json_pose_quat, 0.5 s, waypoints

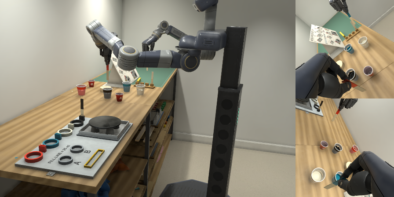R 486 -222 265, 3 5 -100, 56 83 6, 0, tips 15 41 125, 16 54 126, 6 44 68, -10 41 60, -22 40 55. L 569 170 263, 0 -7 -100, -13 99 -7, 0, tips 15 -39 124, 17 -52 126, 7 -44 69, -10 -41 61, -21 -40 55. Base. Camera -284 1540 538, 38 -88 -29, -91 -41 4
{"right": {"position": [0.486, -0.222, 0.265], "rotation": [0.008, 0.291, 0.956, 0.030], "gripper": 0.000, "thumb": [0.015, 0.041, 0.125], "index": [0.016, 0.054, 0.126], "middle": [0.006, 0.044, 0.068], "ring": [-0.010, 0.041, 0.060], "little": [-0.022, 0.040, 0.055]}, "left": {"position": [0.569, 0.170, 0.263], "rotation": [0.001, 0.067, -0.997, 0.034], "gripper": 0.000, "thumb": [0.015, -0.039, 0.124], "index": [0.017, -0.052, 0.126], "middle": [0.007, -0.044, 0.069], "ring": [-0.010, -0.041, 0.061], "little": [-0.021, -0.040, 0.055]}, "base": [0.000, 0.000, 0.000]}

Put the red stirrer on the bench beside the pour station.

{"right": {"position": [0.486, -0.220, 0.266], "rotation": [0.009, 0.291, 0.956, 0.029], "thumb": [0.017, 0.047, 0.123], "index": [0.017, 0.047, 0.124], "middle": [0.006, 0.044, 0.069], "little": [-0.021, 0.040, 0.054]}, "left": {"position": [0.568, 0.172, 0.263], "thumb": [0.016, -0.044, 0.123], "index": [0.017, -0.048, 0.124], "middle": [0.007, -0.044, 0.070], "ring": [-0.010, -0.041, 0.060]}, "base": [-0.031, 0.125, 0.051]}
